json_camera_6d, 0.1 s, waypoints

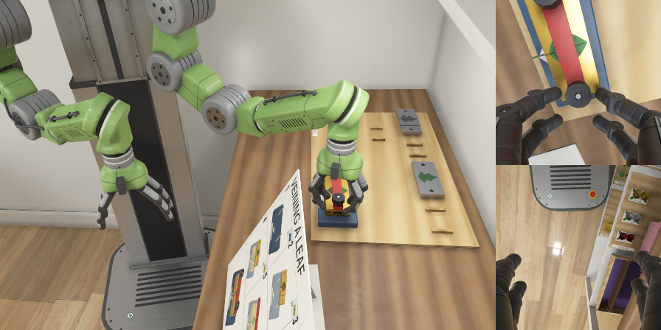R -248 110 978, 7 79 61, 99 -13 6, 126, tips 18 -74 147, 18 74 147, -18 74 147, -18 -74 147. L 199 83 989, 7 79 61, 91 20 -36, 38, tips 19 27 146, 18 -27 146, -18 -26 146, -18 26 146. Base. Camera 755, -7 -79 -61
{"right": {"position": [-0.248, 0.110, 0.978], "rotation": [-0.122, -0.599, 0.792, 0.990, -0.126, 0.057], "gripper": 0.126, "thumb": [0.018, -0.074, 0.147], "index": [0.018, 0.074, 0.147], "middle": [-0.018, 0.074, 0.147], "ring": [-0.018, -0.074, 0.147]}, "left": {"position": [0.199, 0.083, 0.989], "rotation": [0.405, -0.579, 0.708, 0.912, 0.201, -0.357], "gripper": 0.038, "thumb": [0.019, 0.027, 0.146], "index": [0.018, -0.027, 0.146], "middle": [-0.018, -0.026, 0.146], "ring": [-0.018, 0.026, 0.146]}, "base": [0.000, 0.000, 0.000]}

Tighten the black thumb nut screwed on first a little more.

{"right": {"position": [-0.249, 0.109, 0.979], "rotation": [-0.122, -0.598, 0.792, 0.990, -0.127, 0.057], "gripper": 0.126, "thumb": [0.018, -0.074, 0.147], "index": [0.018, 0.074, 0.147], "middle": [-0.018, 0.074, 0.147], "ring": [-0.018, -0.074, 0.147]}, "left": {"position": [0.199, 0.071, 0.980], "rotation": [0.299, -0.598, 0.743, 0.952, 0.135, -0.274], "gripper": 0.038, "thumb": [0.019, 0.027, 0.146], "index": [0.018, -0.026, 0.146], "middle": [-0.018, -0.026, 0.147], "ring": [-0.018, 0.026, 0.146]}, "base": [0.000, 0.000, 0.000]}
